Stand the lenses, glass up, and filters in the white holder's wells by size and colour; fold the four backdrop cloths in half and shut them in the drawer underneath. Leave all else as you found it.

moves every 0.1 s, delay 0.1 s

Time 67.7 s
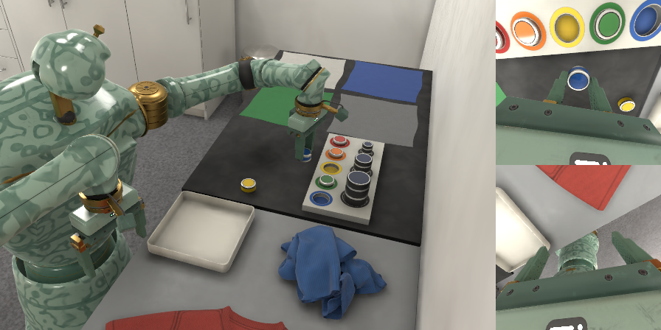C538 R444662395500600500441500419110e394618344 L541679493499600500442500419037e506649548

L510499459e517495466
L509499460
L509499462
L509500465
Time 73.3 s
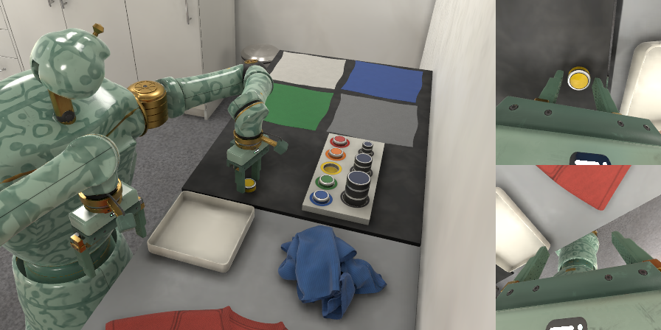C538 R444662395500600500441500419110e394618344 L504690478500600500442500419052e505649548

hold
L499499500500500500497
hold
L499500501500500499497
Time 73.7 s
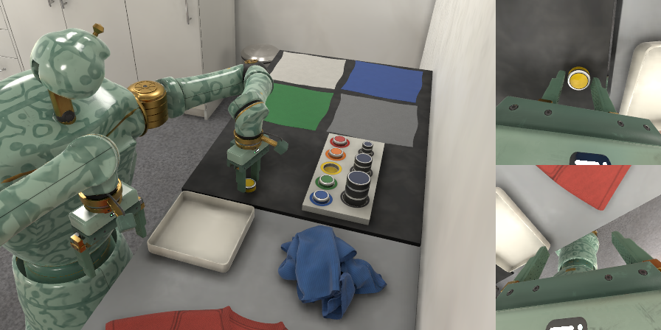C538 R444662395500600500441500419110e394618344 L503689477500600500442500419046e505649548

hold
L500499500500500500497
hold
L500499500500500500497
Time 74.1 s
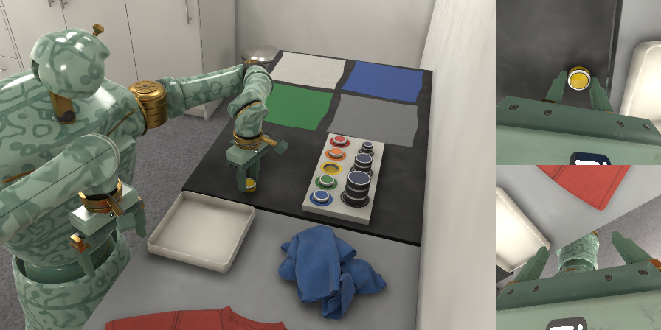C538 R444662395500600500441500419110e394618344 L504689477500600500442500419040e505649548

hold
L499500500500500500497
hold
L499500500500500500497
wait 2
L499492501
L500483501
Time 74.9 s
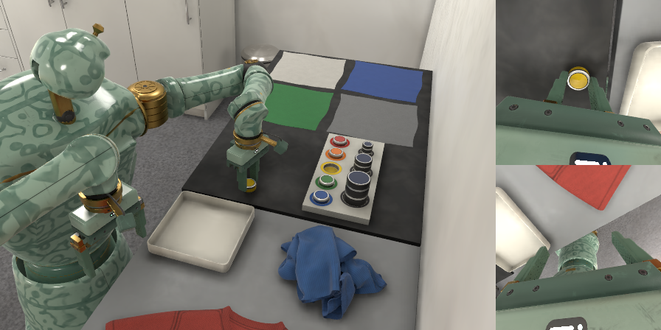C538 R444662395500600500441500419110e394618344 L503689477500600500442500419037e505648548

L505477501
L511476503
L524483508
L537493512
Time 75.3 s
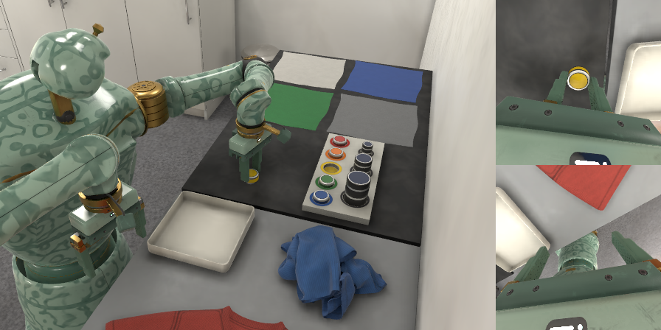C538 R444662395500600500441500419110e394618344 L507680479500600500442500419037e505645548

L543498514
L545499514
L545500514
L545500514
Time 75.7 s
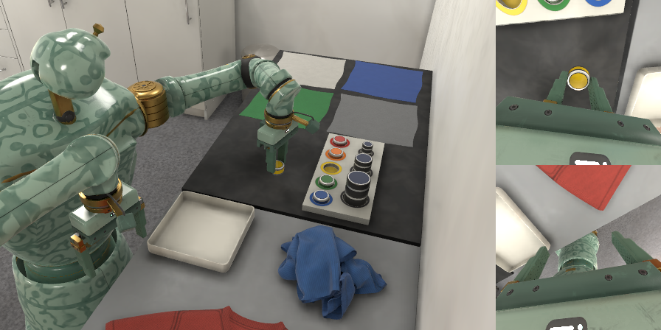C538 R444662395500600500441500419110e394618344 L526679485499600500442499419037e504646550

L545500514
L544500514
L542500513
L539500512
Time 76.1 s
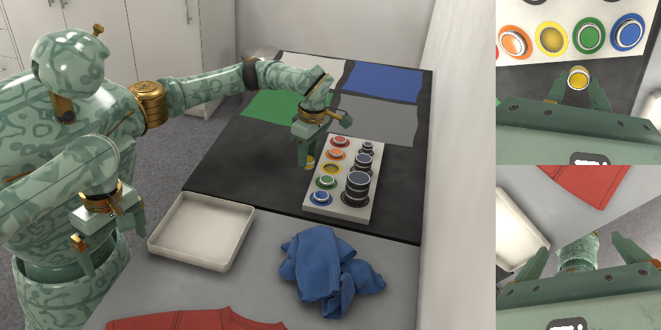C538 R444662395500600500441500419110e394618344 L546679491499600500442499419037e507647546

L530502510
L521506507
L511509504
L503510501
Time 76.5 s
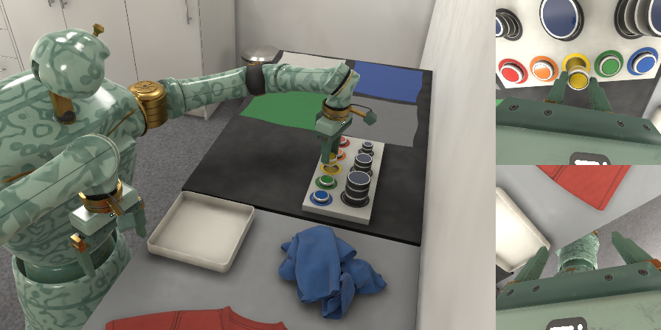C538 R444662395500600500441500419110e394618344 L558681495499600500442499419037e508649542

L500507500
hold
hold
hold
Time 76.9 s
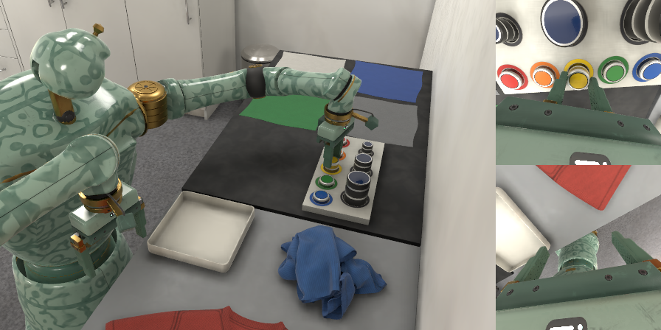C538 R444662395500600500441500419110e394618344 L558683495500600500442500419037e508650543

L500501500
L500502500
L499502500
L499502500
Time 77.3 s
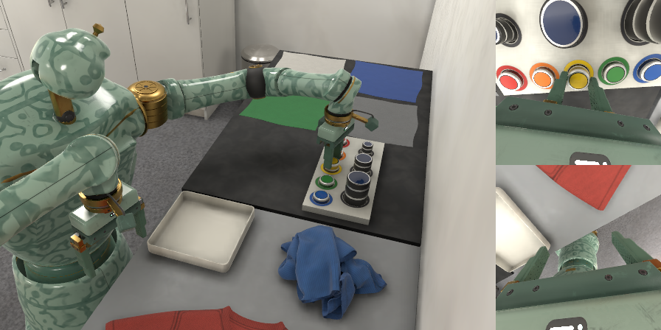C538 R444662395500600500441500419110e394618344 L558684495500600500442500419037e508650543

L499503500
L500504500e500505500
L500504501e500506500
L499504500
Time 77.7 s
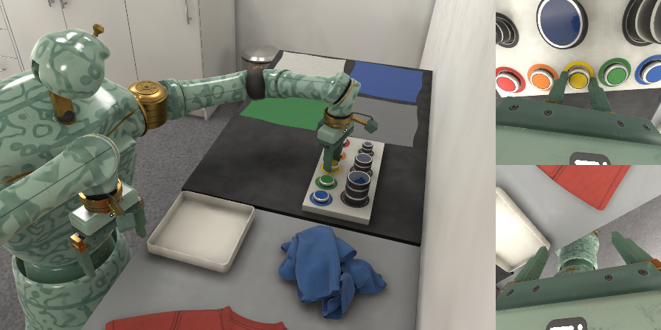C538 R444662395500600500441500419110e394618344 L558686495500600500442500419037e508652543

L499503500
L499502500
hold
hold
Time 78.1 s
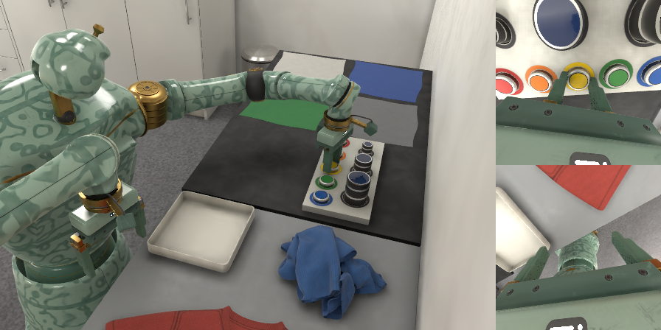C538 R444662395500600500441500419110e394618344 L558687494500600500442500419037e508653543

L500500501500500500511
hold
hold
L499499500
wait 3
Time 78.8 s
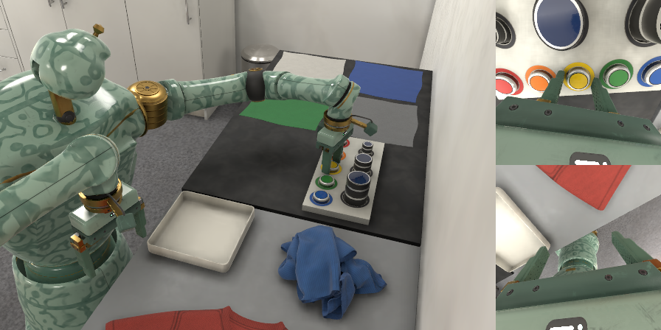C538 R444662395500600500441500419110e394618344 L558687495500600500442500419048e508653543

R501500499500502500500 L500492500
R502500498500505500496 L499483500
R503500498500508500500 L499474500
R505500497500510500495 L498468498500501500500
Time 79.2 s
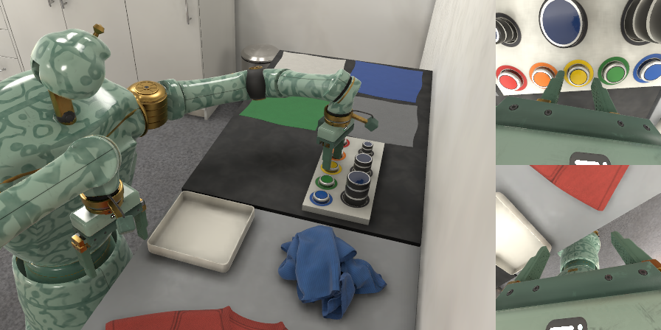C538 R445662395500600500437500422106e394618344 L558683495500600500442500419048e508651542

R506500496500512500500 L492469493500504500500
R506501495500513500497 L485474487500508500504e501479496
R507501495500514500500 L478481481500511500500e499480499
R507500496500514499497 L473487476500514500503e499482498
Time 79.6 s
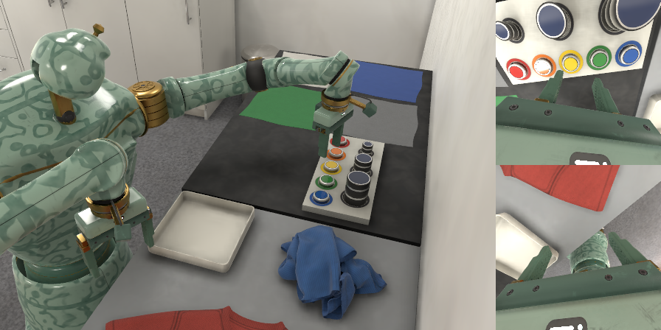C538 R448663393500600501422500438100e395619344 L552670489501600500433500426052e509641541

R507501496499513499500 L471490473500515501500e500484495
R507500495499513500497 L471490473500515501500e501488493
R507501495500514500500 L473493474500516501500e503493490
R507501495500514500497 L477496475500516500500
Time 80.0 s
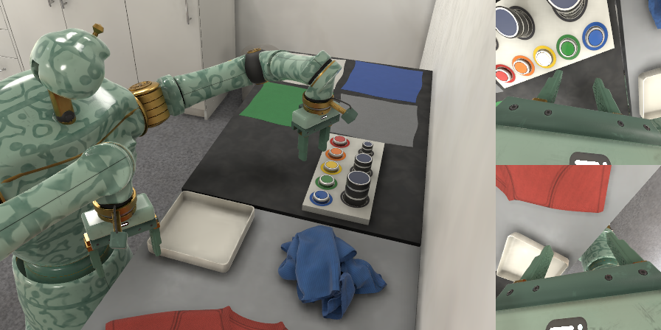C538 R452663391500600500411500455094e397619344 L540666477500600500418500443055e509636537

R507500495500513500500 L479497475500515500500
R507500496500513499497 L480498476500515501503e503492487
R507501495500513499500 L482500477499515501500
R507501495499513500497 L483499477499515500500
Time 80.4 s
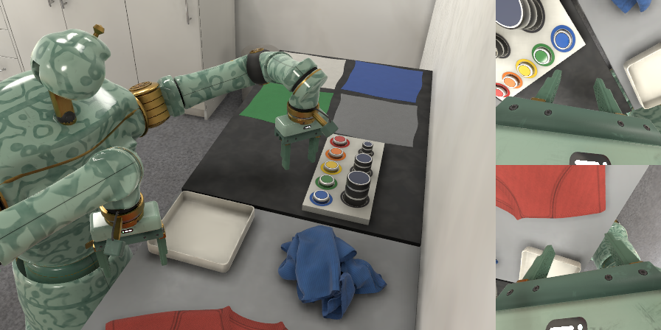C538 R455664388500600500403500474088e398620344 L532665466500600500407500464058e511633532

R507501496499514500500 L482499476500516500500
R506500496500514500497 L482499476500515500500
R506500495500514500500 L482500477500515501500
R507501495500513500496 L482500477500515501503
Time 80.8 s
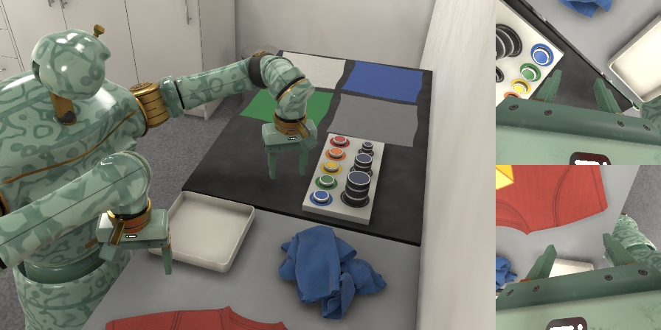C538 R458664386500600500400500493082e399621345 L525665457500600500401500484058e513633525

R507501495500513499500 L482499477499515500500
R507501495500513499500 L482499476499516500500
R507500496500514500500 L482499477500516500500
R507501496499514500494 L482500477500515500500
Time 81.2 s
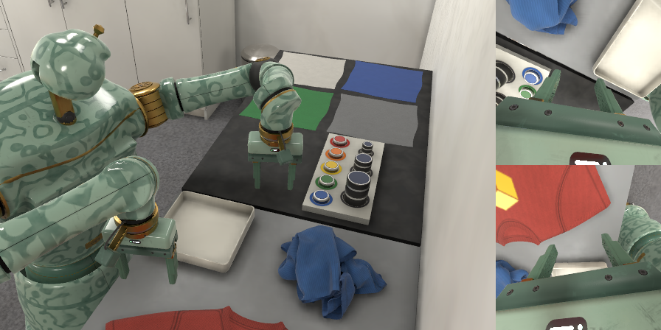C538 R461665384500600500401500514078e401622345 L517665446500600500400500508061e514632516

R507501495499513500500 L482499477499515500500
R507500495500513500497 L482499476499515500503
R507500496500514500500 L482500476500515500500
R506501496500513499500 L483500477500515500500
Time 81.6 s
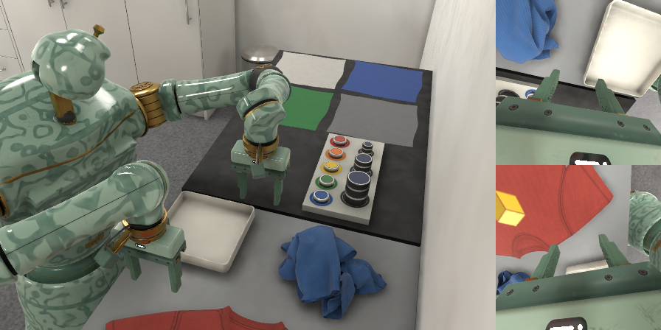C538 R465665382499600500407499537069e403622346 L509665434500600500406500534064e514632503

R506501496500512499500 L484499479500514500500
R506500496500512500496 L484499480500513500500
R505500496499510500500 L487499483499511500500
R504500497499508500500 L489499486499509500500
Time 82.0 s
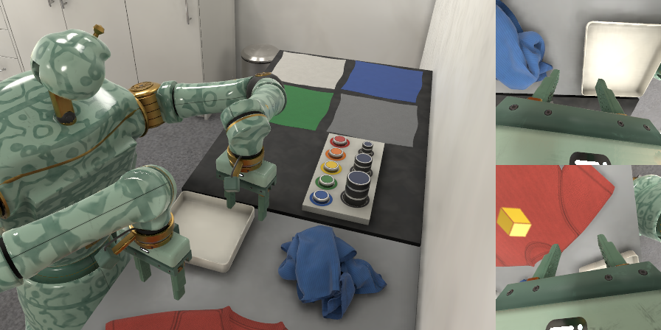C538 R468666380500600500415500553065e405623347 L502665425500600500414500552064e513633493

R503499499500506500500 L491499490500507500500
R502499499500504499500 L494500493500505500500
R500500500500502499500 L497500497
R500500500500501500500
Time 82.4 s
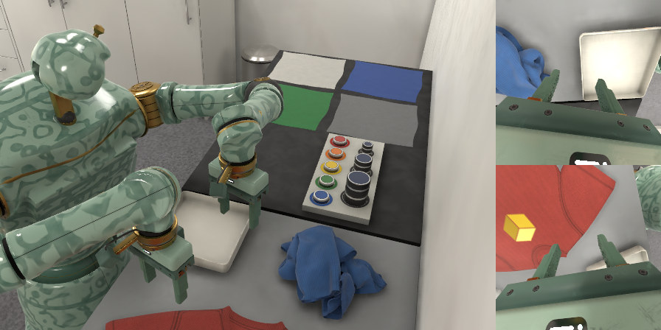C538 R469666379500600500419500558065e405623347 L500666422500600500419500558064e512633489

L499499500
R499499501
B500501501
B500508510
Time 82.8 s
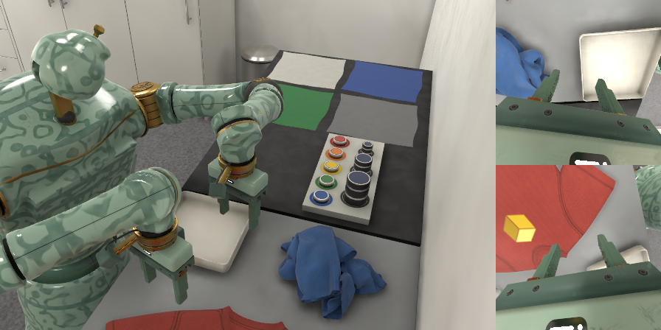C538 R469666379500600500419500558065e405623347 L500665422500600500419500558064e512633489

B500522526
B499536542
B498546554
B497551560
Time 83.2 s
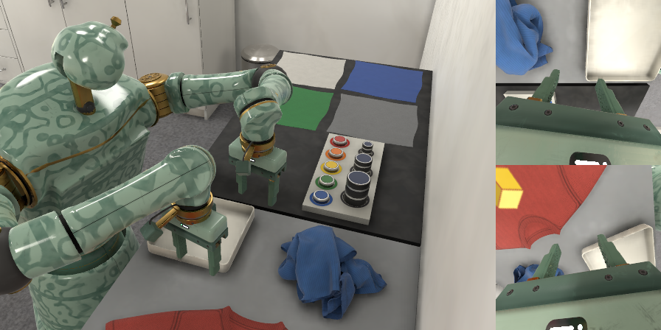C538 R489666404500600500413500548065e429623364 L514666450500600500412500548064e518633518

B497552561
B497547556
B498538545
B499525529
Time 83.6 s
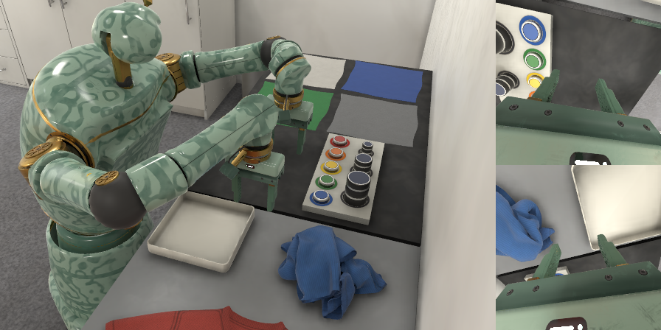C538 R511666443500600499406500533065e458623393 L528666492500600500406500533064e521633560

B500511513
B501507503
B501513500
B501523499
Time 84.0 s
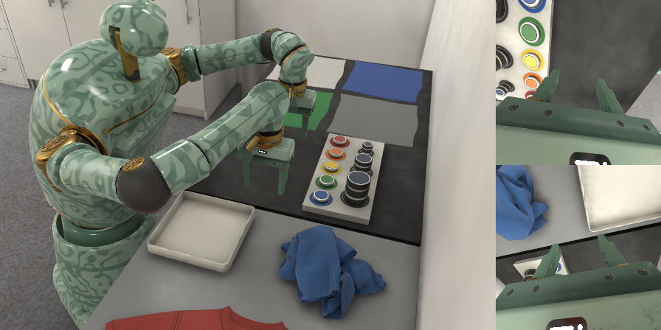C538 R514666449500600500405500531065e463623400 L530665499500600500405500531064e522633568

B502532500
B503539500
B503546499
B504552499
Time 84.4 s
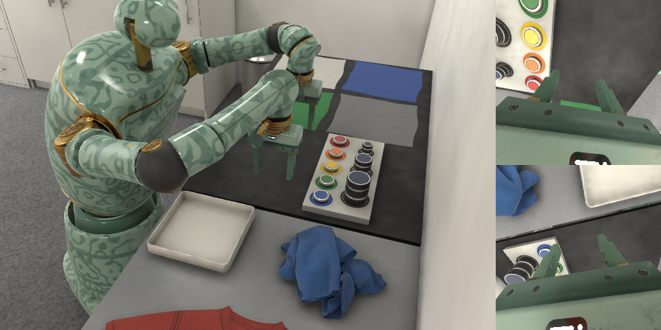C538 R519666463500600500405500531065e467623411 L536665513500600500405500531064e526633579

B504558500
B504563500
B504566500
B504568500
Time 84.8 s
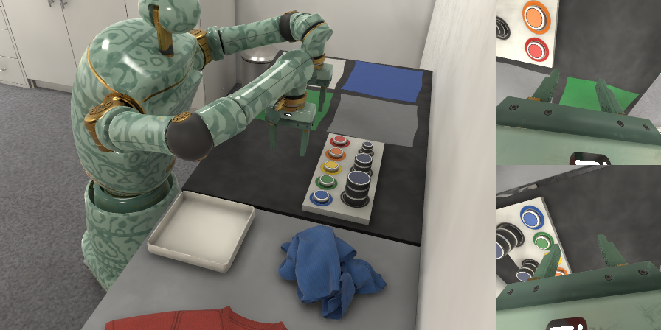C538 R529666487500600500405500531065e476623434 L545665537500600500405500531064e536633602

B504568500
B504568500
B504566500
B504563500
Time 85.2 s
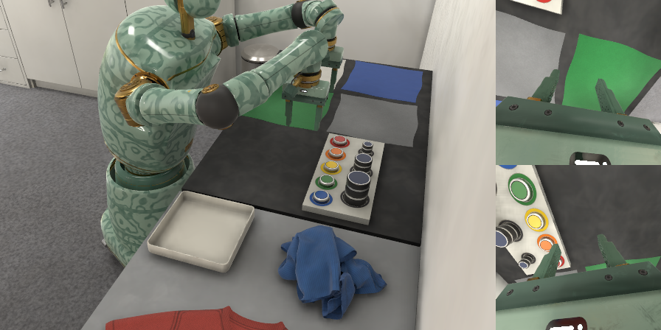C538 R541666519500600500405500531065e490623468 L558665569500600500405500531064e549633636

B504559500
B504553500
L499499500 B503546500
B502539500
